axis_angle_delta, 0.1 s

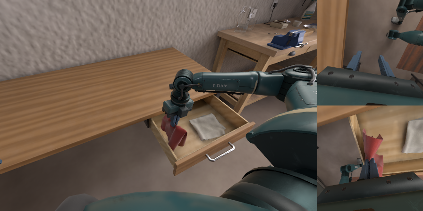R 406 -281 842, 0 9 -100, -2 -100 -9, 4. L 407 249 962, 0 -10 -100, -100 0 0, 50. Base. Head -29 43. Camera 102 -40 1303, 64 -35 -68, -48 -88 0

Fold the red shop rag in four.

right position: 0.0 1.1 -1.6; rotation: 0.99 -0.12 0.00 2.7; gripper: 0.5
left position: 0.0 0.0 0.0
